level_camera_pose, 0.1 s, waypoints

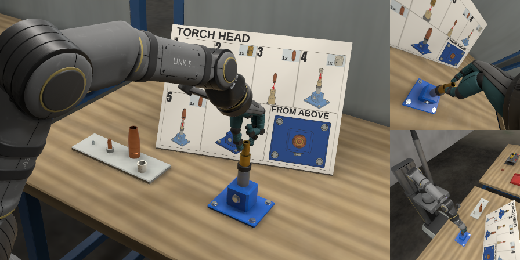R 107 506 807, 1 100 0, 76 0 65, 7, tips 14 26 105, 13 53 105, 6 37 60. Base. Camera 660, 1 51 86, 100 -2 0
R527626452501600500576500565007t500500500i500500500m500500500 B500500500

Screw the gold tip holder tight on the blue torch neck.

R527626452501600500576500565002t487504500i511496500
